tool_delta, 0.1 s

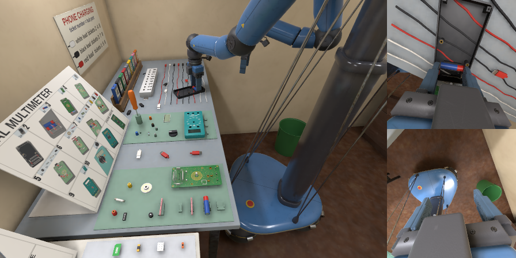R 254 411 975, 0 100 0, 36 0 93, 94. L -6 485 927, 0 100 0, -44 0 90, 52. Base. Camera 509, -3 65 76, 100 4 0

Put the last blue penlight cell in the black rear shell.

R500500500 L504495487500500501509 B500500500
